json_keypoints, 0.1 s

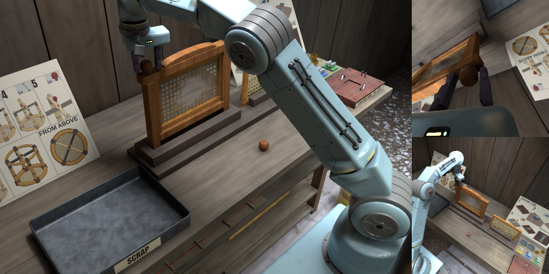R 641 164 310, -1 1 -100, 27 96 1, 43. Base. Camera -99 618 779, 58 -52 -63, -67 -74 0
{"arm": {"points": [641.8, 163.2, 430.5, 632.6, 134.0, 310.2, 649.7, 194.8, 310.8]}, "base": [0.0, 0.0, 0.000]}

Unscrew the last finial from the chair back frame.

{"arm": {"points": [650.3, 158.9, 430.3, 627.2, 137.3, 310.3, 671.5, 182.3, 310.3]}, "base": [-0.1, 0.0, 0.000]}
